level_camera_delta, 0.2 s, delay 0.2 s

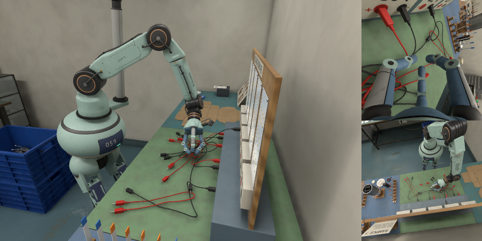R 49 479 764, -7 58 -81, -89 -40 -22, 21, tips 0 -19 147, 16 9 146, -16 9 147. Base. Camera 556, 0 40 92, 100 1 0

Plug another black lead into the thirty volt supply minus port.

R478508525503535501501t500500500i500500500m500500500 B500500500
